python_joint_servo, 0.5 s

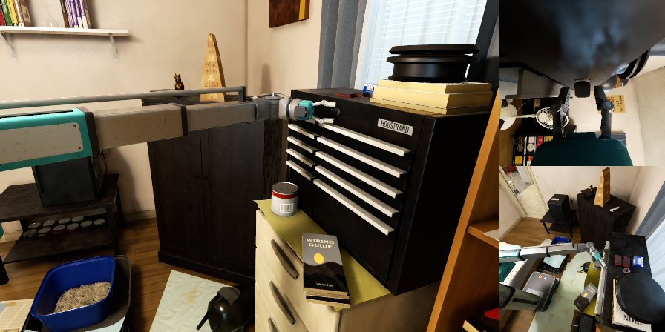R joints 71 194 215 -90 -67 0, 192 -973 434, -74 -67 0, -1 0 100, 36. Torso joints 785. Camera -549 -442 583, 88 -32 -35, -34 -94 0
arm.servo_j([1.242, 0.194, 0.215, -1.566, -1.163, 0.002])
arm.gripper.move(0.036)
torso.move(0.785)

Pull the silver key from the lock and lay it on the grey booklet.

arm.servo_j([1.242, 0.195, 0.215, -1.564, -1.163, 0.000])
arm.gripper.move(0.015)
